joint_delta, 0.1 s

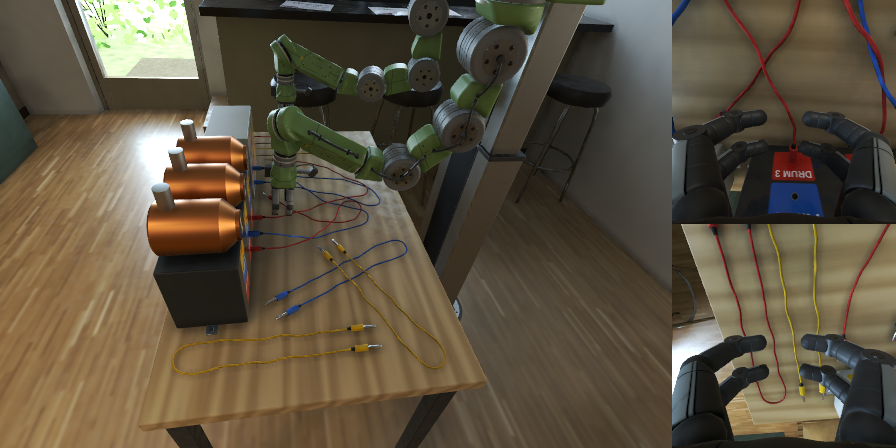R joints 15 -9 68 52 121 146 22, 500 -306 98, -1 0 -100, 8 100 0, 33, tips 18 -24 131, 18 25 130, -18 24 131, -18 -25 131. L joints -7 6 26 84 124 142 42, 532 146 56, 10 -1 -99, -2 100 -1, 35, tips 18 26 131, 18 -25 131, -18 -25 131, -18 25 131. Torso joints 710. Base. Camera 515 921 672, -14 -74 -66, -99 13 6

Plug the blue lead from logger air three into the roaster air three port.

R500502498499501499501499t500500500i500500500m500500500r500499500 L439491542485437575481499t500499500i500501500m500500500r500500500
